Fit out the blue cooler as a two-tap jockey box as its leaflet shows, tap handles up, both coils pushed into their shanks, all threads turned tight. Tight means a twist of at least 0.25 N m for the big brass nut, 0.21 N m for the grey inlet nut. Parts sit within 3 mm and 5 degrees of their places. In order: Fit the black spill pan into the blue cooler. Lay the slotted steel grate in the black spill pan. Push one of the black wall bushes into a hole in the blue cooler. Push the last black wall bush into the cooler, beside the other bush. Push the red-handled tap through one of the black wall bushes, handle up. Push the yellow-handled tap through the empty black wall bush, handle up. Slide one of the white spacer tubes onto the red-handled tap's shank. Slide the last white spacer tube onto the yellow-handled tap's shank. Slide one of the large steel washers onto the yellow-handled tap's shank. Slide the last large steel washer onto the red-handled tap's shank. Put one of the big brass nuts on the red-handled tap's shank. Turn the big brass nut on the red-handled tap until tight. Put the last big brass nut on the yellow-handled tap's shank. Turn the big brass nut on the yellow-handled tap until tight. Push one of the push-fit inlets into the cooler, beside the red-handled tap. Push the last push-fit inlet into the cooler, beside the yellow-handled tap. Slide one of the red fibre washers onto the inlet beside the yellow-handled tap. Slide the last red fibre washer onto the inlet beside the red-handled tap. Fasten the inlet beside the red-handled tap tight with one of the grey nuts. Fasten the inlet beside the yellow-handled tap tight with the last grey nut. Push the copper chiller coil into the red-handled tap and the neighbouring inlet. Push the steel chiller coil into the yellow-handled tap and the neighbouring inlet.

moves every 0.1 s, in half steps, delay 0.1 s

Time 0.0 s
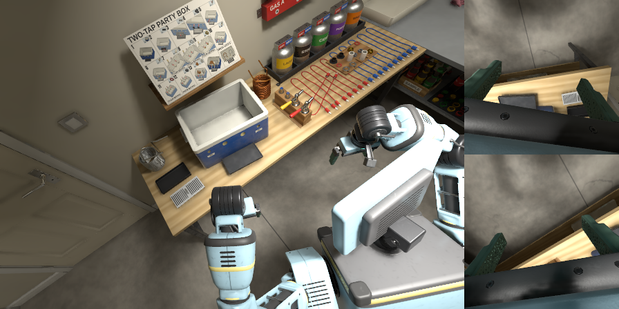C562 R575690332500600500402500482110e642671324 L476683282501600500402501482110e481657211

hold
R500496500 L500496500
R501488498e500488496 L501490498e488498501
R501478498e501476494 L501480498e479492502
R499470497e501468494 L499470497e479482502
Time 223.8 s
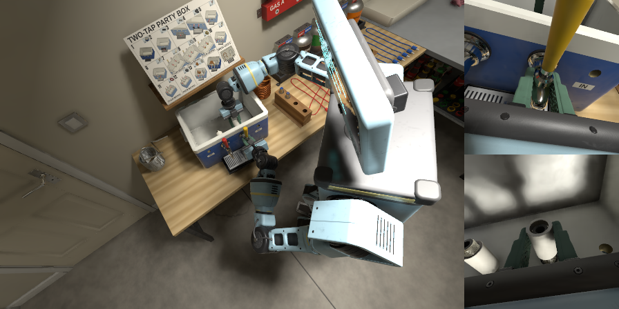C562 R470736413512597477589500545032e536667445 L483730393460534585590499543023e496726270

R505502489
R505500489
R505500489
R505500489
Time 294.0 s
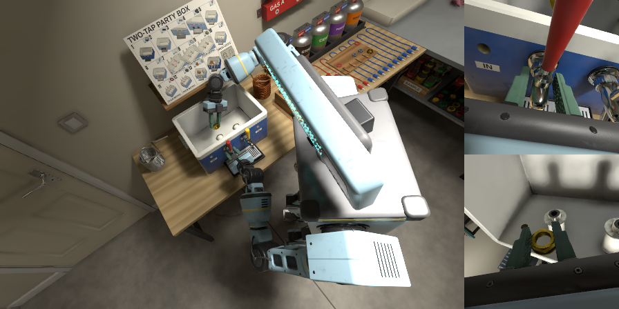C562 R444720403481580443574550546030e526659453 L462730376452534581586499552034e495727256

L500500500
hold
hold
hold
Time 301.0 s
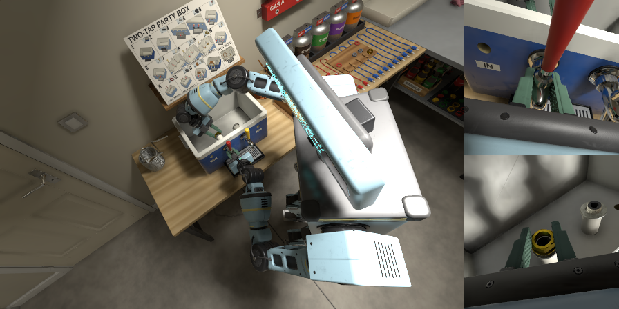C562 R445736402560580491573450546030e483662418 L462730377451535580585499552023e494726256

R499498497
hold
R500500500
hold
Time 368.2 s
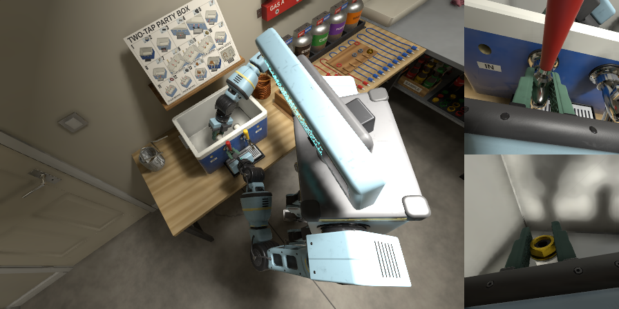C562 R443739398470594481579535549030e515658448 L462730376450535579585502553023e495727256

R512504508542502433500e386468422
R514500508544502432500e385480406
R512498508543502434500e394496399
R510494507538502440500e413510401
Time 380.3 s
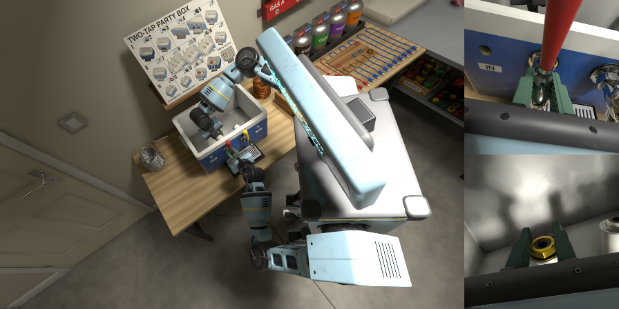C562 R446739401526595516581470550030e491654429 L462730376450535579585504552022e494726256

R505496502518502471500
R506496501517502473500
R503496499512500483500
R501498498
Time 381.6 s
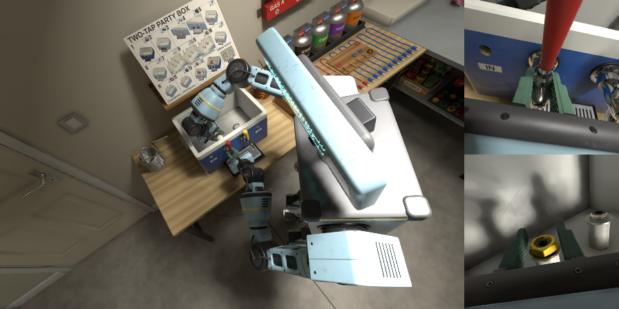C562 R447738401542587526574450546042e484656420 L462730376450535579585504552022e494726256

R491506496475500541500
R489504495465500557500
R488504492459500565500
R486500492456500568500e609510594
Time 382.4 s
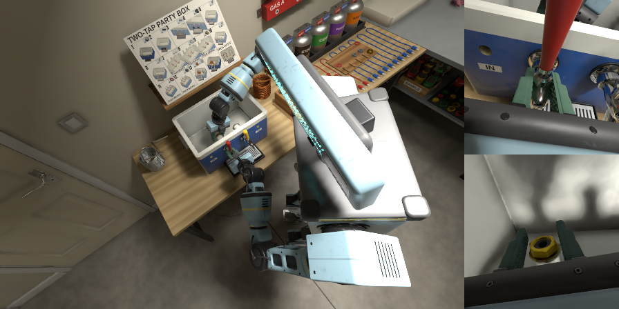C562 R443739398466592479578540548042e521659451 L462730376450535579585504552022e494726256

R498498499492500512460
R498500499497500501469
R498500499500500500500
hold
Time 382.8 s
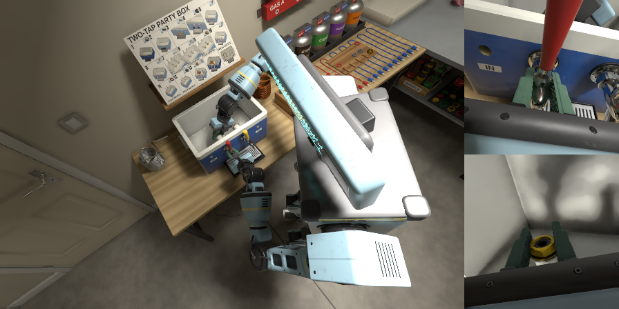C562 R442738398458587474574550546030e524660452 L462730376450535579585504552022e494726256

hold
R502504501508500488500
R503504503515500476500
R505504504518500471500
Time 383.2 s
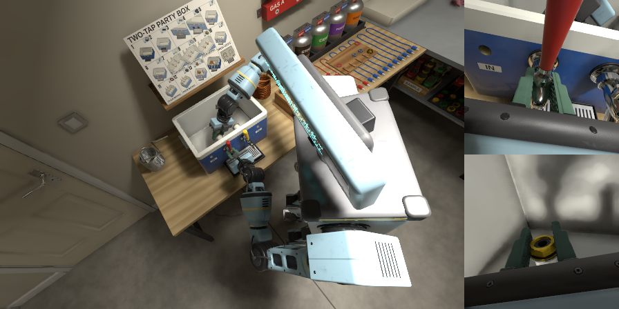C562 R442739398463590477576544548030e520659451 L462730376450535579585504552022e494726256

R505504504518502471500
R505504504518502471500
R505502504520502470500
R505502504520502470500e444480463
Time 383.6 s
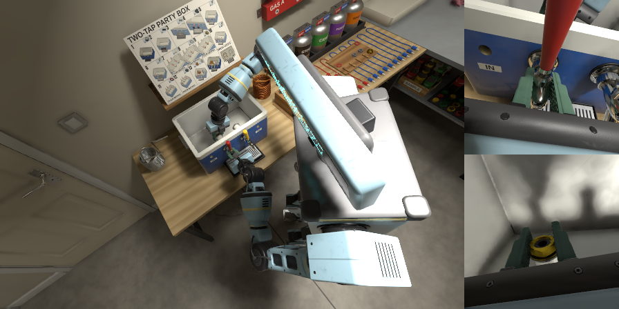C562 R444739399484598489583520552030e509656445 L462730376450535579585504552022e494726256

R505502504519502469500
R505500504519502469500
R505500504520502470500
R505500504520502472500
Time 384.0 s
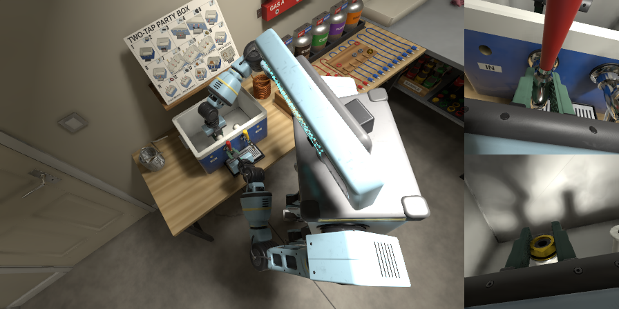C562 R445739400506600503585493553030e498654437 L462730376450535579585504552022e494726256

R505500504518502471500
R505498504519502469500
R505498504520502470500
R505498502520500470500
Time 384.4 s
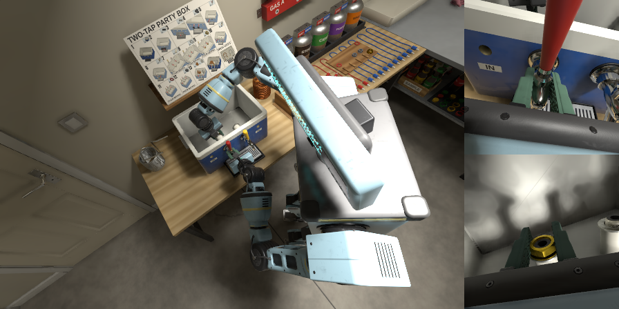C562 R447739401528595517580467550030e489655427 L462730376450535579585504552022e494726256

R504498502519500473500e463508446
R502498501512500483500
R500500500505500494500
R498500499
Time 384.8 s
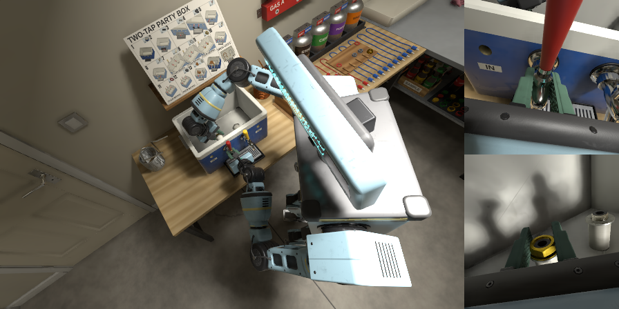C562 R447738401542587526574451546030e484656420 L462730376450535579585504552022e494726256

R500500500500500500500 L500500500500500500500
hold
hold
hold
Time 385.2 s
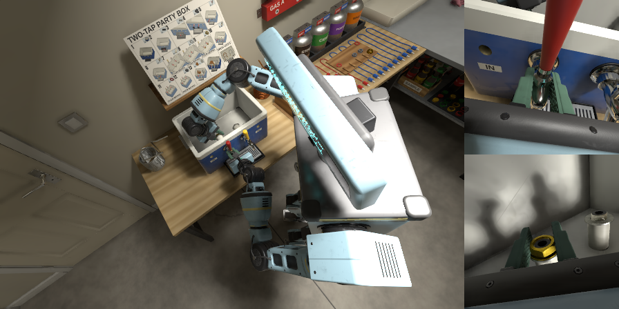C562 R447738401542587526574450546030e484656420 L462730376450535579585504552022e494726256

hold
R500500500500500500512
hold
hold
hold
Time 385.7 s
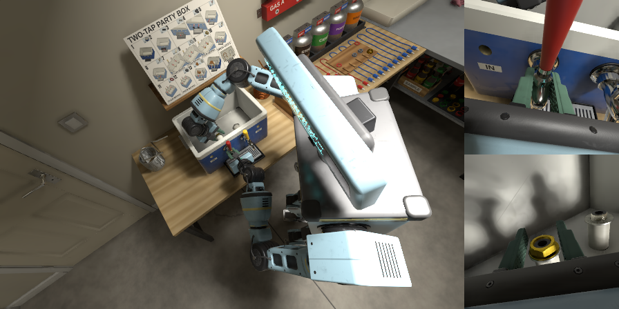C562 R447738401542587526574450546042e484656420 L462730376450535579585504552022e494726256

R498502499498500505500
R495504498485500524500
R491504496474500543500
R488504497464500559500
R486502492459500565500
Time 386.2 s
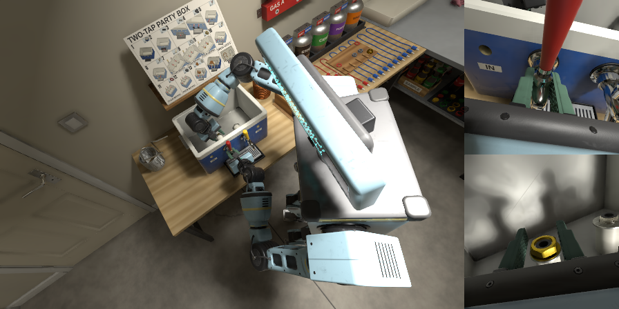C562 R446739401522597514582474551042e496654434 L462730376450535579585504552022e494726256

R484500491456500568500e611512590
R484496491456500568500e609520574
R486494492461498561500
R490494493469498549460
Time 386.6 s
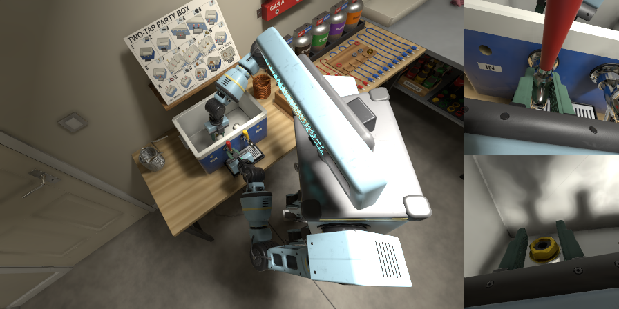C562 R443739399473595483581532550042e518658450 L462730376450535579585504552022e494726256

R495498496482500529460
R498500499493500510460
R501500498500500500469
R500500500500500500500
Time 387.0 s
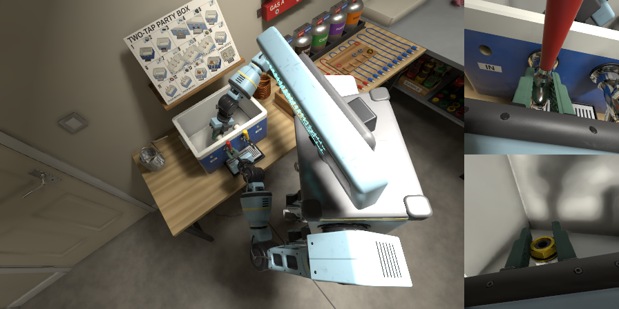C562 R442738398457586473573551546030e524660452 L462730376450535579585504552022e494726256

hold
hold
R504502502508500488500
R505504502515500476500
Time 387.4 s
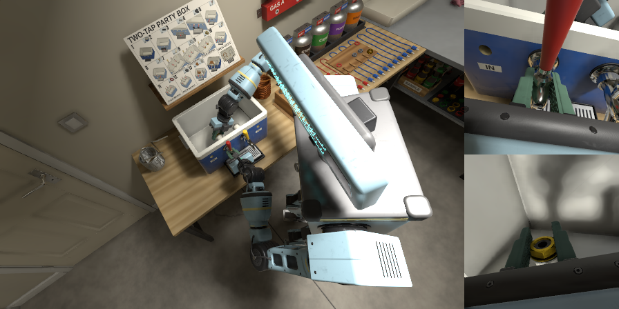C562 R442738398459588475574548546030e523660452 L462730376450535579585504552022e494726256

R507504503518500471500
R505502502517500473500
R504502502510500483500
hold
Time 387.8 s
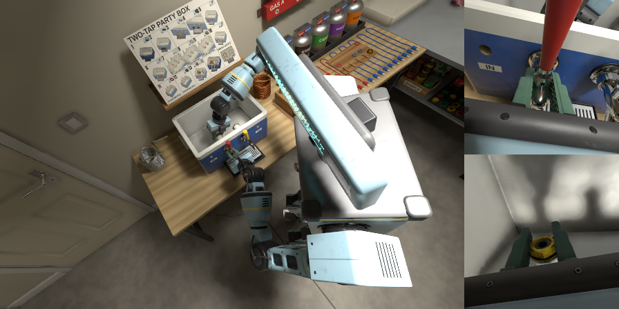C562 R443739399475595484581530551030e515657448 L462730376450535579585504553022e495726256

hold
R504500502507500490500
R505500502511500481500
R505500502513502477500
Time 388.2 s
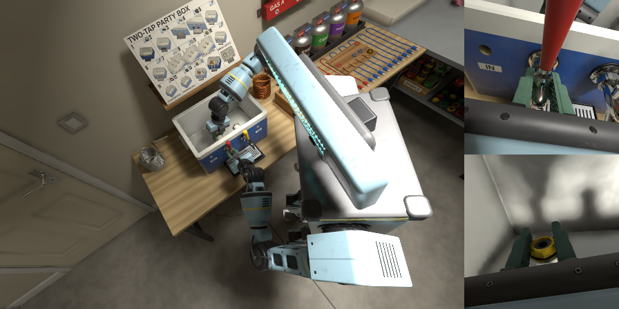C562 R443739399481597488583523552030e512657447 L462730376450535579585504553022e495726256

R505500502512502479500
R504500500508500486500
hold
hold
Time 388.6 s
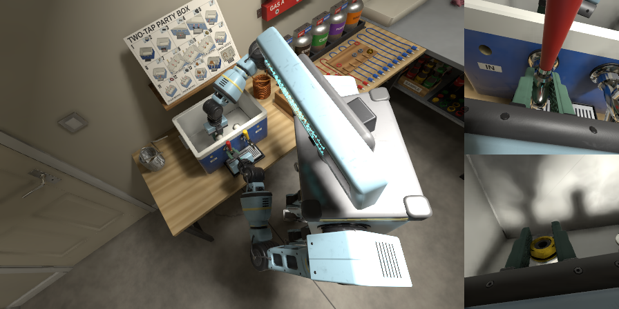C562 R444739399490599494584512553030e508656444 L462730376450535579585504552022e495726256

R503500499505500494500
R503500499508500488500
R504500500508500486500
R503498499508500488500e477488483
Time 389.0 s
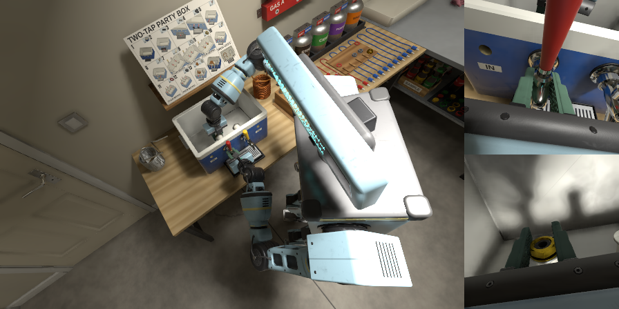C562 R444739400495600497585505553030e505655442 L462730376450535579585504553022e495726256

R503498499506500492500
hold
hold
R503498499503500493500
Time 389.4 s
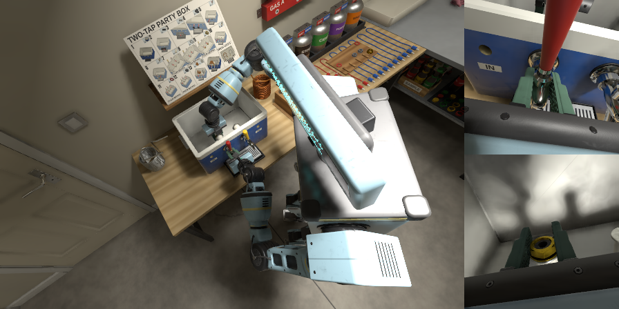C562 R445739400499600499585502553030e503654441 L462730376450535579585504552022e494726256

R503498499507500490500
R503498499508500488500
R503498499508502488500
hold
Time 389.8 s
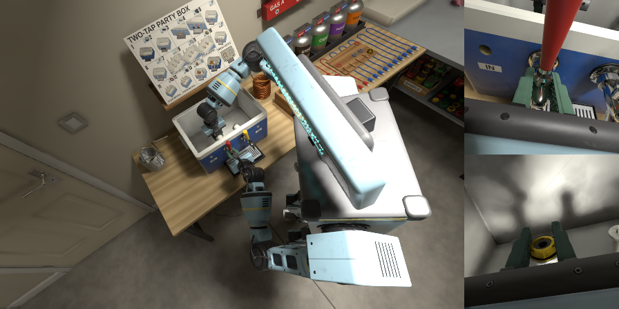C562 R445739400505600503585494553030e500654438 L462730376450535579585504553022e494726256

hold
R501498498502500496500
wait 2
R501498498501500498513
hold
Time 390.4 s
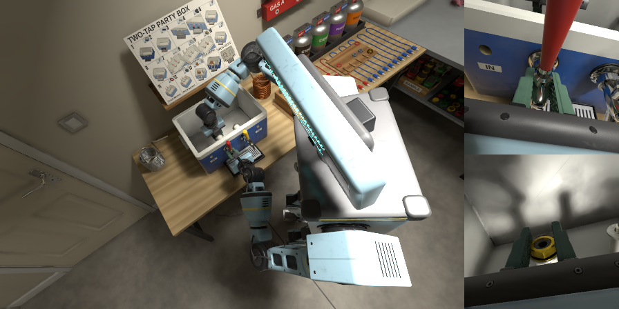C562 R445739400506600504585493553031e500654438 L462730376450535579585504552022e494726256

hold
hold
hold
hold
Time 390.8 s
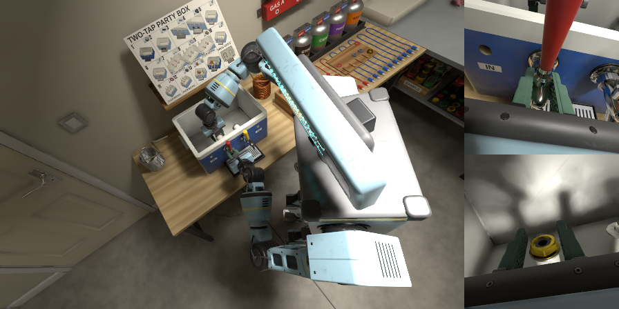C562 R445739400507600504585492553043e500654437 L462730376450535579585504552022e494726256

L500500500500500500518
hold
hold
hold
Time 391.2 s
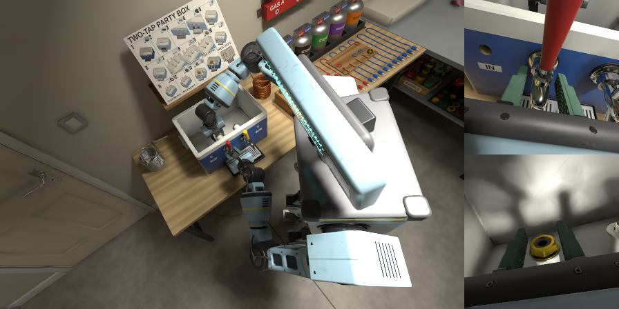C562 R445739400507600504585492553043e500654437 L462730376450535579585504552040e494726256

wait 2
R500484500 L510492483
R500466500 L523482464
R500444500 L533470451
R503426499 L536454450
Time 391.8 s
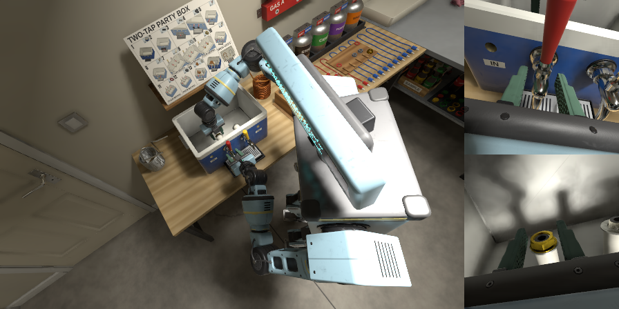C562 R445732400507600504585492553043e501651438 L466726370450535579585504552040e495727250

R507408508504502502500e522458510 L524426467
R516398523507502503500e533452515 L508400486
R536414552516504507500 L501386498
R556438579525506512500 L501388503e458456538
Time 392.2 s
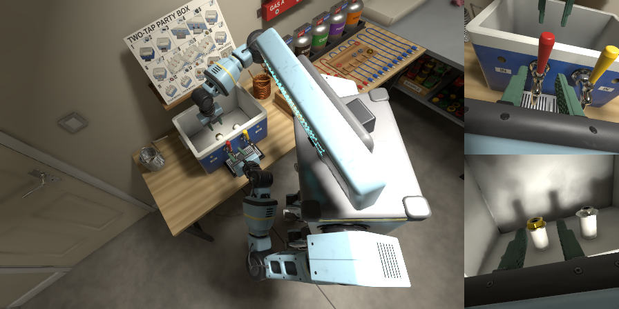C562 R449712405503599510586492551043e509643443 L469707365450535579585504552040e488721251

R568454591531508514500 L501408503e469464534
R567460590531506514500 L501434503
R554470573526506510500 L500466500
R539478553518504508500 L498490499
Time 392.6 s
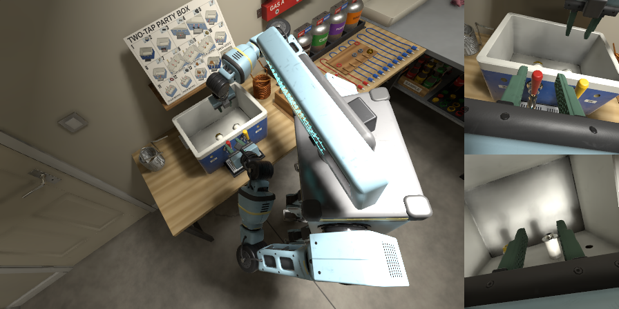C562 R464703424494594532589491545043e527644452 L470693365450535579585504552040e483714256

R520488529509502504500
R507496510504502500500
hold
hold
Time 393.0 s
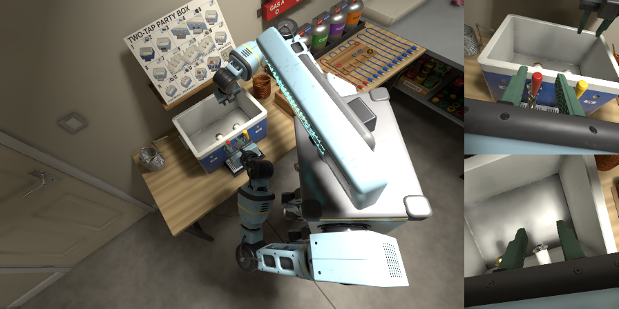C562 R465702427493593535590490543043e531645453 L469693365450535579585504552040e483714256

hold
B499498496
B498494488
B497489479
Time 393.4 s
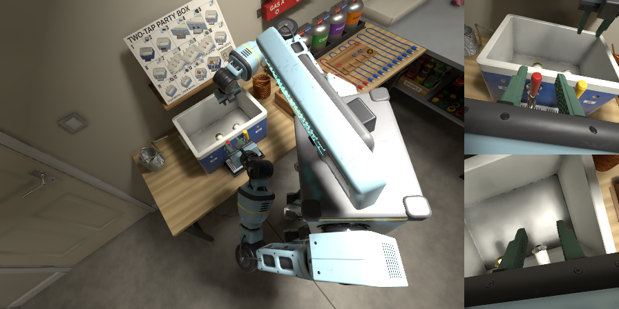C562 R468702430494593536591490541043e533645454 L471693368452535580586504550040e482714259

B496485472
B494481464
B493477457
B492474450
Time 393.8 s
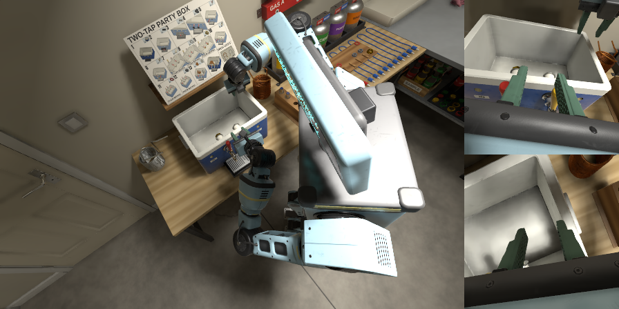C562 R486702448498593536595490531043e551645464 L482693386461535585591504540040e480714274

B491471444
B490468439
B489466435
B488465432
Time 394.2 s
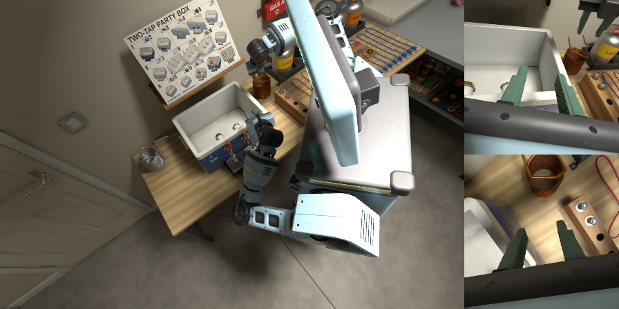C562 R518702472505593535599490512043e584645475 L503693412478535591597504522040e480714301

B487464430
B487463428
B487462428
B488463428
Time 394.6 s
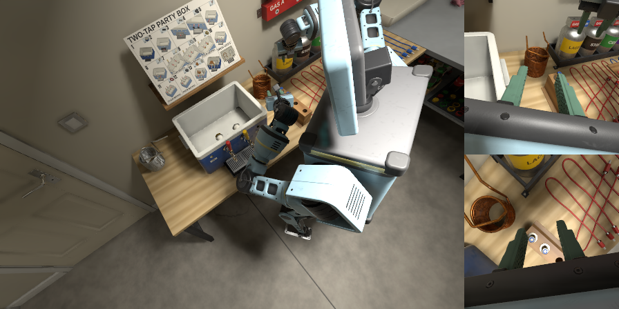C562 R561702491512593534599490491043e626645480 L533693436498535594600504501040e487714332

B488464430
L501498498 B489466433
B489468438
B490470442
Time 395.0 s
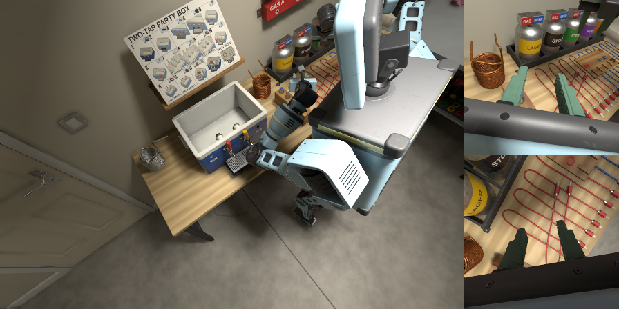C562 R598702500518593531596490474043e665645476 L561693450514535593599504483040e499714360

B491472447
B493475453
B494479460
B495483468
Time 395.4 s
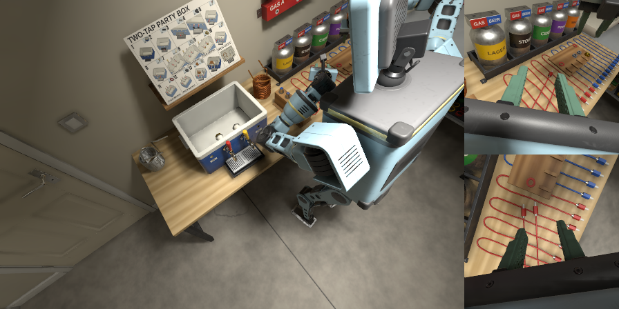C562 R632702502522593528591490459043e692645469 L588693459528535589595504468040e511714378

B496488476
B498492484
B499496492
hold
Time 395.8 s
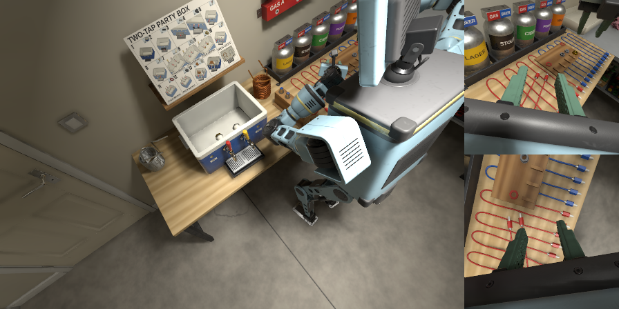C562 R641702501523593527589490455043e701645466 L595692460532535588593504464040e516714384

hold
hold
hold
hold
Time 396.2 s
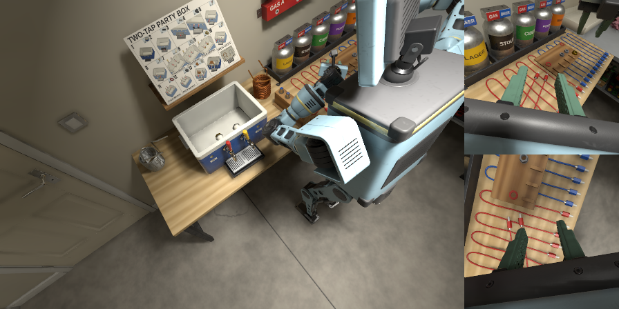C562 R640702501524593527589490455043e701645466 L594692460532535588593504464040e516714384

R516518518506502496500e507526503 Le504516515
R531538538514504493500
R547556557520504489500
R552554570527504488503
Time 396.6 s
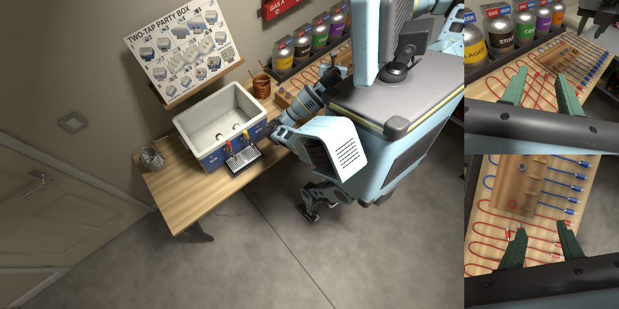C562 R648710511530588537587491452044e703651466 L594692460532535588593504464040e517716386

R558572570528506486500e507540499
R560574571528506486500e507542499
R559572573528506486500e498534504
R559570573531506486500e492532507
